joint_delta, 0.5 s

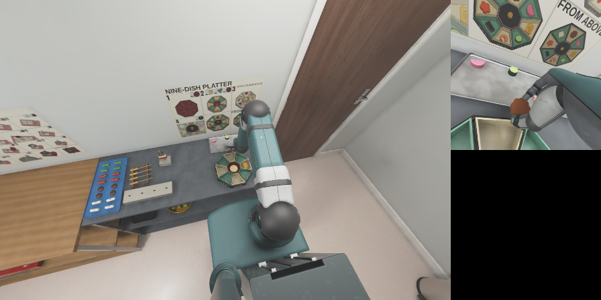R joints 5 69 101 -30 23, 620 -24 76, 11 22 -97, 92 -39 1, 21, tips 15 21 124, 15 70 125, 7 44 67. Torso joints 865. Base. Camera 10 158 985, 55 -11 -83, -20 -98 0

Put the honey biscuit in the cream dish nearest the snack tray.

R474499574432505485t500505499i501495499m500500501 B500500500
